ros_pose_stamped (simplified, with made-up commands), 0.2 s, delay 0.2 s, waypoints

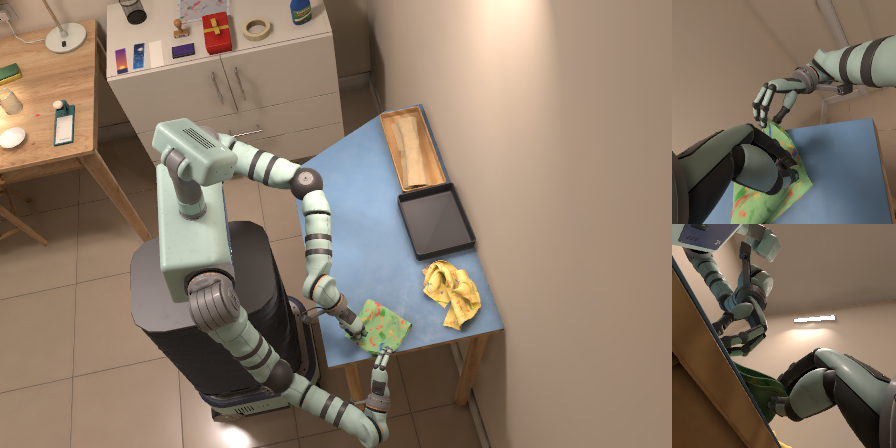R 454 -349 25, 49 84 -25, 7 24 97, 5, tips 13 29 105, 18 47 105, 3 46 105. L 378 -274 18, 0 0 -100, -74 67 0, 0, tips 13 -34 103, 18 -45 105, 3 -45 104. Base. Camera 353 -902 1616, 2 53 -85, 98 -19 -9
right_pose: {position: {x: 0.4544, y: -0.3485, z: 0.0254}, orientation: {x: 0.182, y: 0.768, z: 0.587, w: 0.181}}
right_gripper: {position: 0.0052}
right_thumb: {thumb_x: 0.0131, thumb_y: 0.0287, thumb_z: 0.1046}
right_index: {index_x: 0.0177, index_y: 0.0467, index_z: 0.1053}
right_middle: {middle_x: 0.0031, middle_y: 0.0463, middle_z: 0.1055}
left_pose: {position: {x: 0.3784, y: -0.2743, z: 0.0184}, orientation: {x: -0.404, y: 0.915, z: 0.000, w: 0.000}}
left_gripper: {position: 0.0000}
left_thumb: {thumb_x: 0.0132, thumb_y: -0.0338, thumb_z: 0.1035}
left_index: {index_x: 0.0181, index_y: -0.0450, index_z: 0.1049}
left_middle: {middle_x: 0.0032, middle_y: -0.0453, middle_z: 0.1040}
base: {forward: 0.0000, left: 0.0000, turn_left: 0.000}

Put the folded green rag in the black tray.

right_pose: {position: {x: 0.4543, y: -0.3496, z: 0.0220}, orientation: {x: 0.182, y: 0.768, z: 0.587, w: 0.181}}
right_gripper: {position: 0.0000}
right_thumb: {thumb_x: 0.0131, thumb_y: 0.0356, thumb_z: 0.1046}
right_index: {index_x: 0.0179, index_y: 0.0384, index_z: 0.1045}
right_middle: {middle_x: 0.0030, middle_y: 0.0377, middle_z: 0.1056}
left_pose: {position: {x: 0.3788, y: -0.2750, z: 0.0181}, orientation: {x: -0.404, y: 0.915, z: -0.003, w: 0.004}}
left_thumb: {thumb_x: 0.0141, thumb_y: -0.0400, thumb_z: 0.1013}
left_index: {index_x: 0.0171, index_y: -0.0405, index_z: 0.1034}
left_middle: {middle_x: 0.0033, middle_y: -0.0443, middle_z: 0.1035}
base: {forward: 0.0000, left: 0.0004, turn_left: 0.000}
